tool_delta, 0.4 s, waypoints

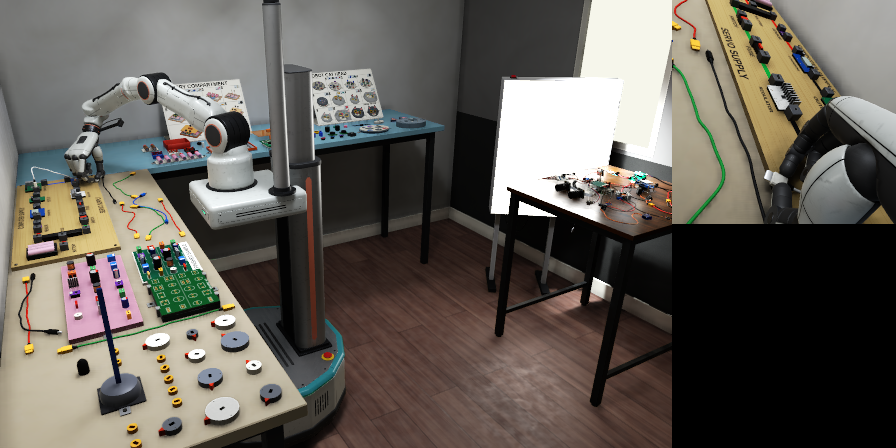R -948 655 2005, 10 99 -6, -27 -3 -96, 0, tips 25 49 154, 26 80 156, 9 61 101, -14 57 90, -30 55 81. Base. Camera 1516, -1 39 92, 100 2 0

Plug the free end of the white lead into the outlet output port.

R502501482500500500499t501507498i501495498m500500493r499501493l500502495
